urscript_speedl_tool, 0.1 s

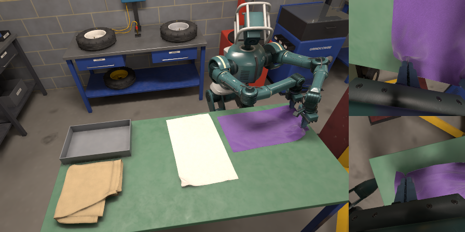R 699 928 1037, 18 98 3, 13 0 -99, 2. L 707 932 875, 15 99 2, -13 0 99, 3. Base. Camera 1823, -3 69 73, 100 5 0

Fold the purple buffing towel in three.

speedl(in_tool([-0.024, -0.007, -0.041, -0.04, 0.37, -0.02]), a=5) # right
rq_move(244) # right
speedl(in_tool([0.024, -0.003, -0.043, 0.00, -0.48, -0.01]), a=5) # left
rq_move(242) # left
set_base([0.000, 0.000, 0.00])
